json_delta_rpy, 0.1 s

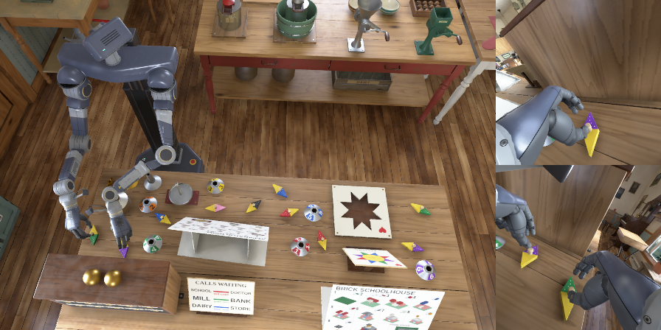R 676 -121 65, 19 34 -92, 97 7 23, 32, tips 15 23 125, 24 71 126, 6 70 125, -10 41 66, -21 39 60. L 724 48 75, 37 -10 -92, -76 -61 -24, 32, tips 15 -23 124, 23 -71 125, 6 -70 125, -10 -40 67, -21 -39 60. Base. Camera 1167 690 1664, -49 -4 -87, -7 100 -1

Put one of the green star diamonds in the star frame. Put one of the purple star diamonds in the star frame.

{"left": {"position": {"x": 0.2, "y": -0.5, "z": -1.4}, "rotation": {"roll": 0.0, "pitch": 0.1, "yaw": 0.3}}}
